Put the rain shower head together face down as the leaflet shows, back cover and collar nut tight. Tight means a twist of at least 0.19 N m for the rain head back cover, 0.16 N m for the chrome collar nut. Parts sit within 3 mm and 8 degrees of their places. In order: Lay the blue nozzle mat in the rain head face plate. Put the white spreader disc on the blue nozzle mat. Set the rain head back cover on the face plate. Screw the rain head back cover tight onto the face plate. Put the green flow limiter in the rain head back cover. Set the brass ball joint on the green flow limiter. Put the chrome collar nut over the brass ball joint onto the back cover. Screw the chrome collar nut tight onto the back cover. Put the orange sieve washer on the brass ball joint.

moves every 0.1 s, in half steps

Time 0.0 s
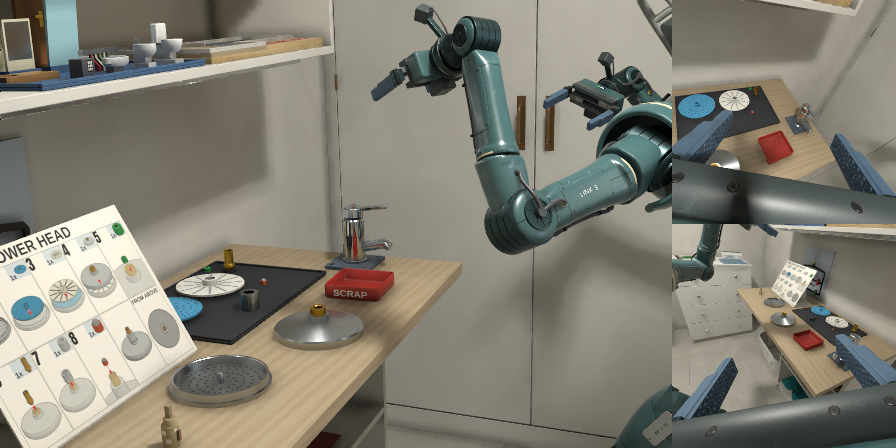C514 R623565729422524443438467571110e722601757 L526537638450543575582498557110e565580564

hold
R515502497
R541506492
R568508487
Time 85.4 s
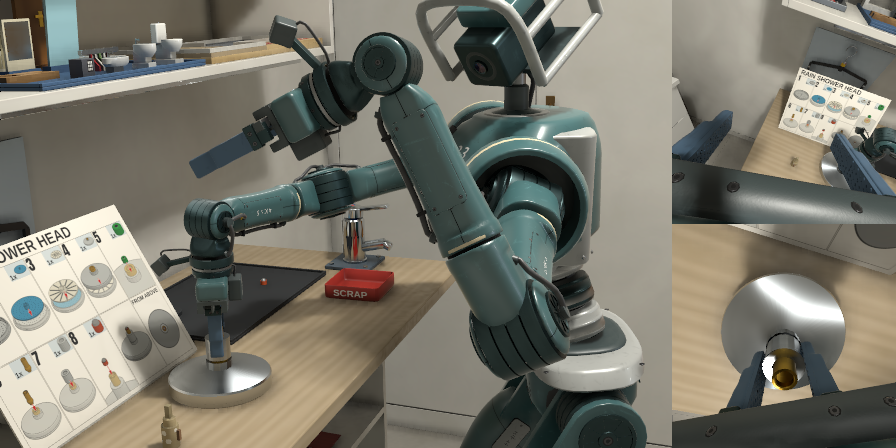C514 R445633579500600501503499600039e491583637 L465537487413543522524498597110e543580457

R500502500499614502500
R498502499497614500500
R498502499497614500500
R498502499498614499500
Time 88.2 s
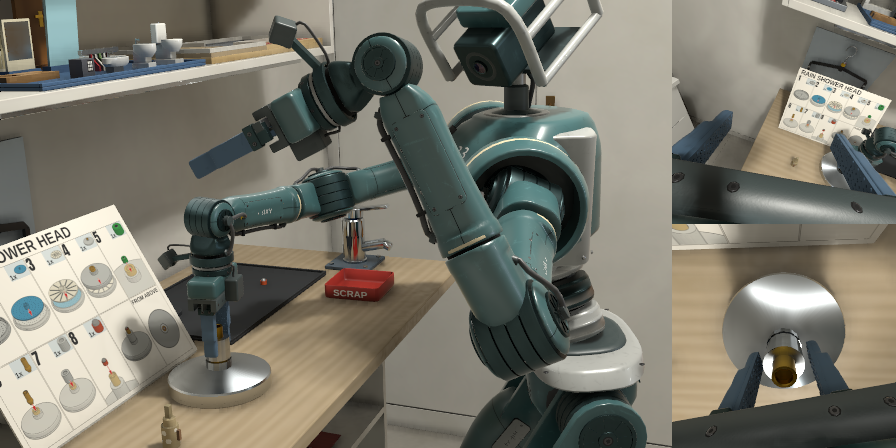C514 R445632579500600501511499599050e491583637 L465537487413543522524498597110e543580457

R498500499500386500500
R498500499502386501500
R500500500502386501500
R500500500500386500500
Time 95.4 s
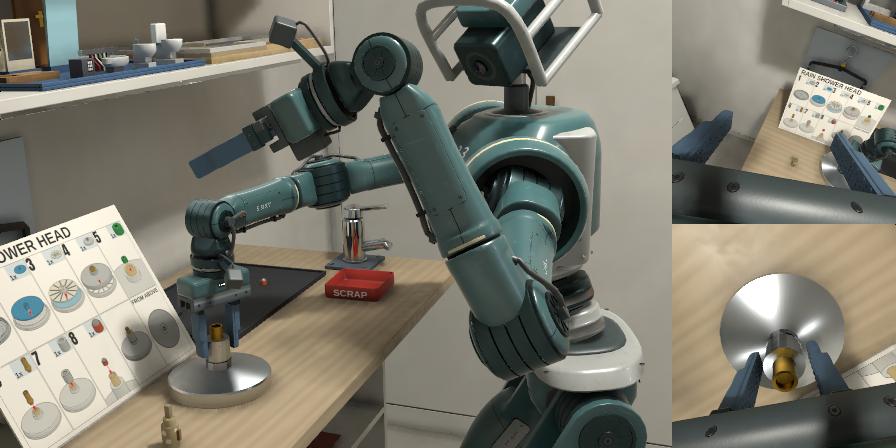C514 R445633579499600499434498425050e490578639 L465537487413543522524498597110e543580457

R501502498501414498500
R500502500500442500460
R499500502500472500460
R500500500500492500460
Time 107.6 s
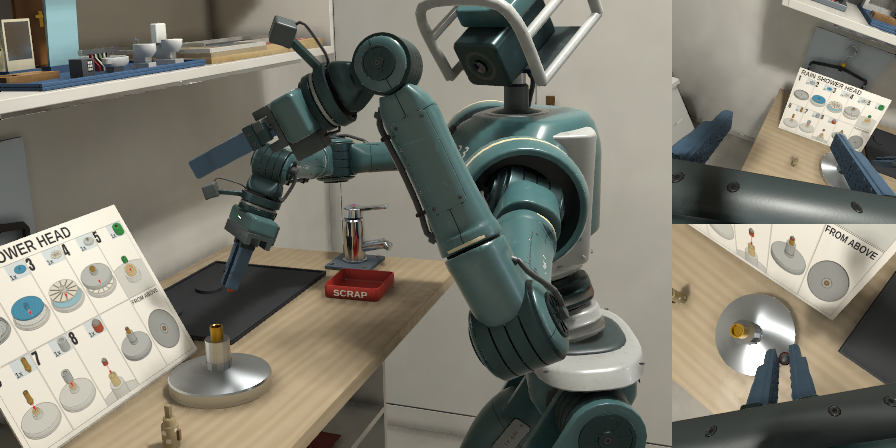C514 R449612597462591483459500591013e494574673 L465537487413544522524498597110e543580457

R498506409500486500500
R499520439499492502500
R499528470499496502500
R498520490
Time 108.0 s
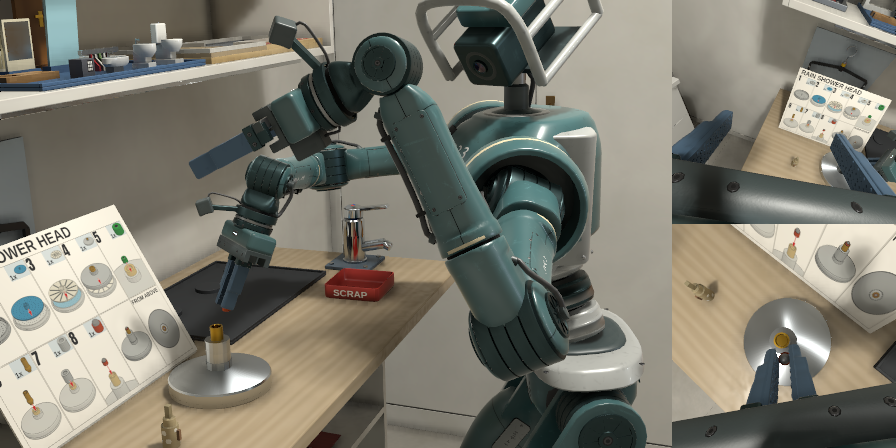C514 R449615581463591480452500588013e491576662 L465537487413544522524498597110e543580457

R500508497
hold
hold
R488504495
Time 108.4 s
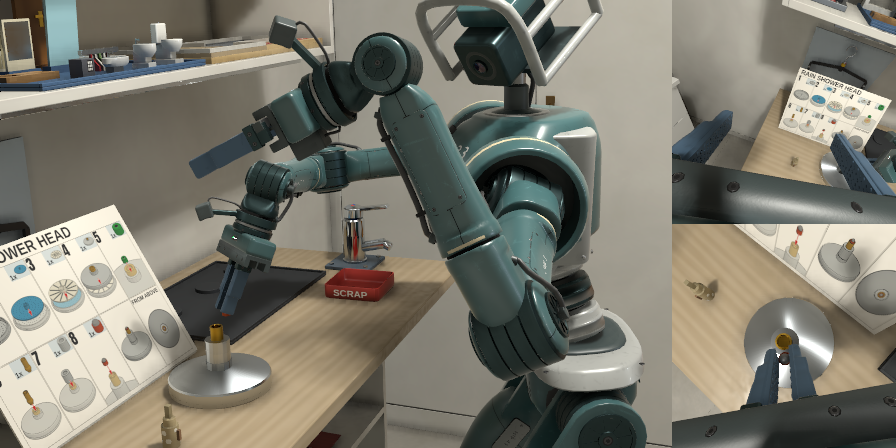C514 R448617580463591480451500587013e491576662 L465537487413543522524498597110e543580457

R478508489
R479514488
R485518493
R493518496
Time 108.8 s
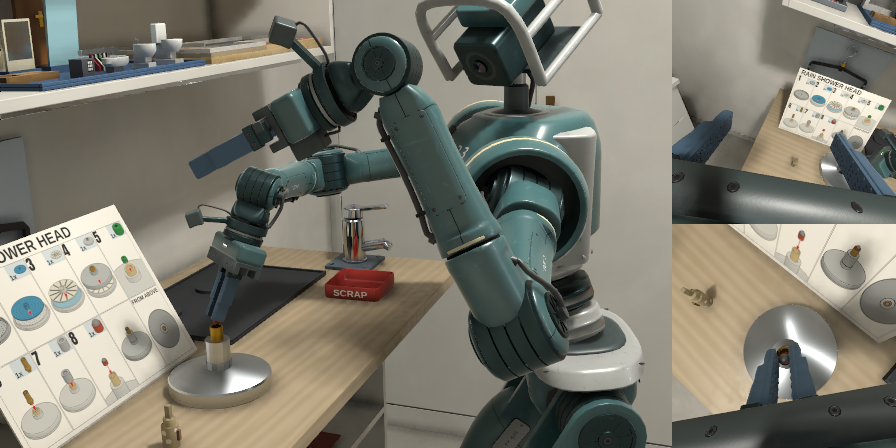C514 R444620578463591480451500587013e491577659 L465537487413543522524498597110e543580457

R498514499
R500508500
hold
R500502500
hold
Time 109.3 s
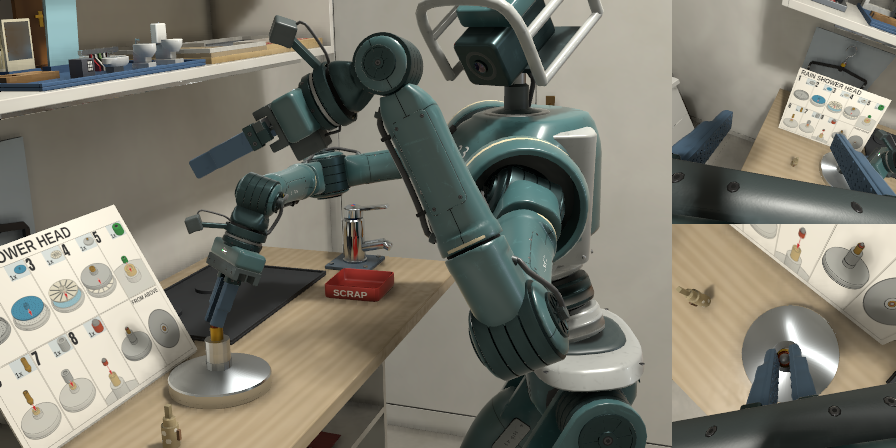C514 R444621578463591480451500587013e491578659 L465537487413543522524498597110e543580457

R500502500501500498515
hold
hold
hold
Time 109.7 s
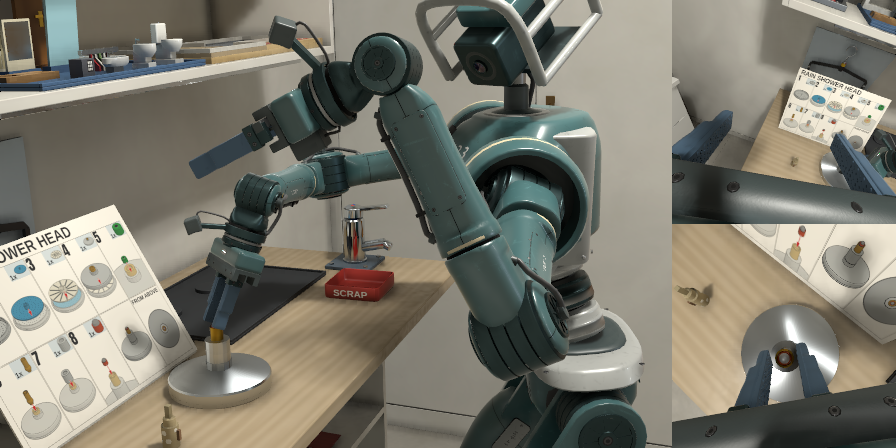C514 R444622578464591480451500587028e491578658 L465537487413543522524498597110e543580457

hold
hold
R504478501500500500540
R509456505500500500540
R517434511500500500540
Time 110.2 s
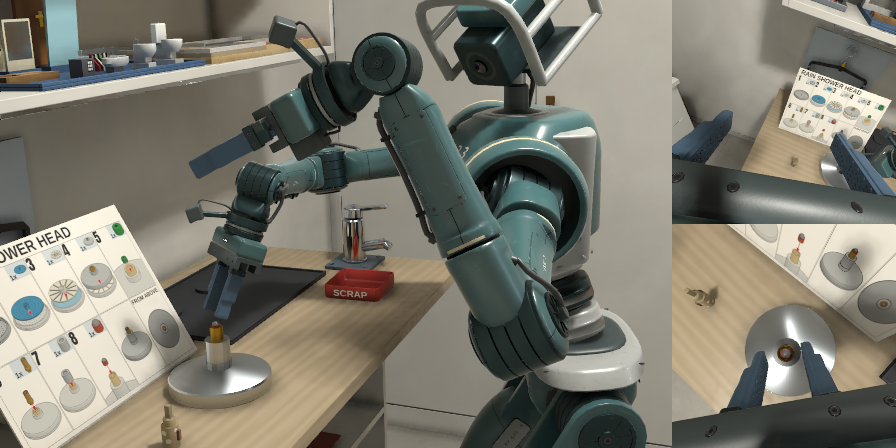C514 R446616579464591480451500587042e491576659 L465537487413543522524498597110e543580457

R524426515500500500540
R533436520500500500540
R542452525500500500540
R554464530500500500540
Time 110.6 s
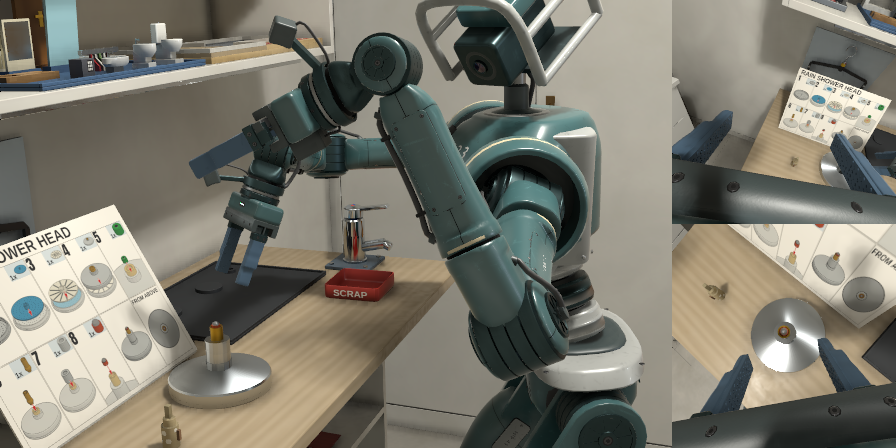C514 R453603583463591480451500587078e491570664 L465537487413543522524498597110e543580457

R560472535500500500536e510482540
R552484531
R539492522
R522498511
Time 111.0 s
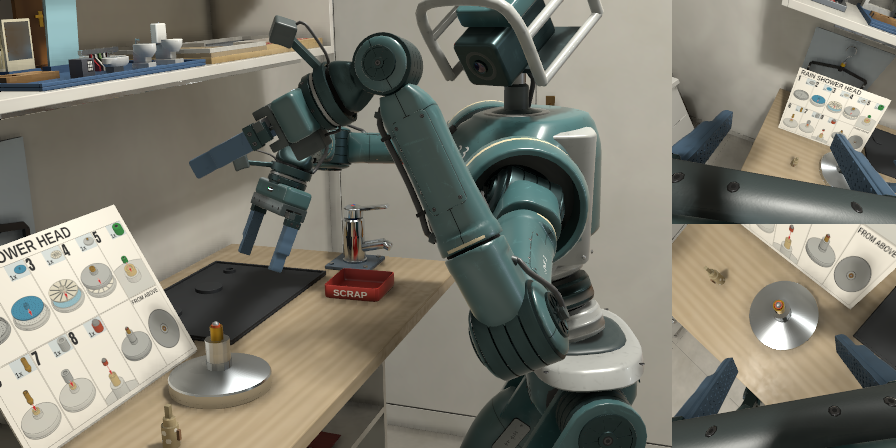C514 R464599589463591479451500587110e493567671 L465537487413543522524498597110e543580457

hold
hold
hold
hold
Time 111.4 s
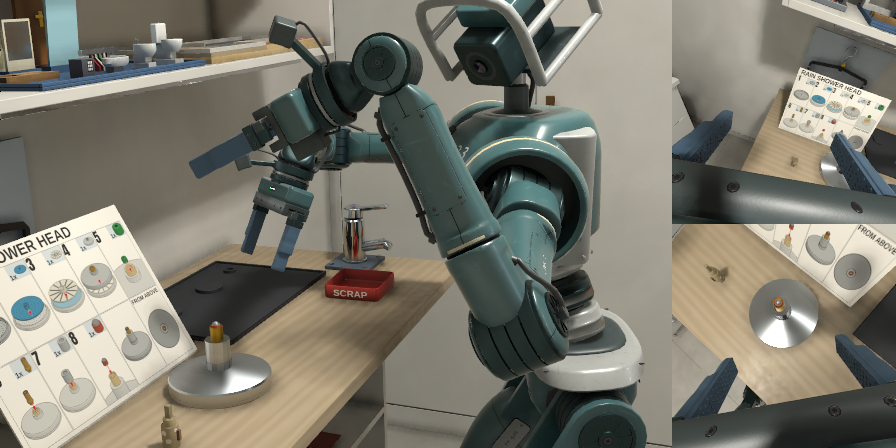C514 R464599589464591480451500587110e493567672 L465537487413543522524498597110e543580457

hold
hold
hold
hold
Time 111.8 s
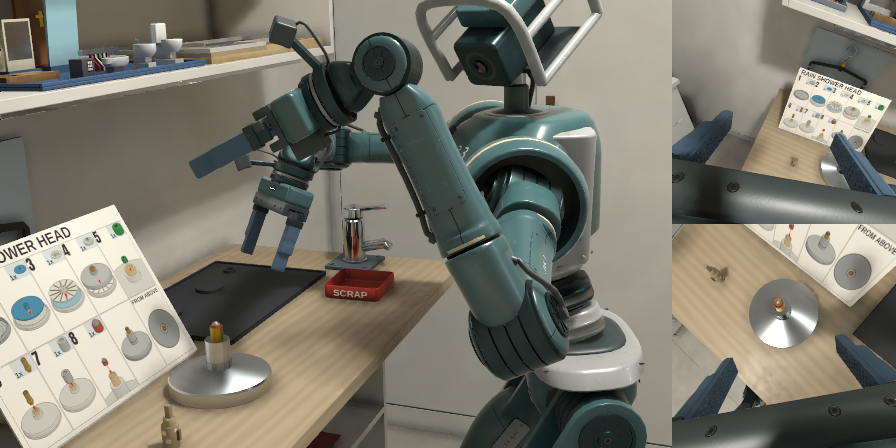C514 R464599589464591480451500587110e493567672 L465537487413543522524498597110e543580457

done
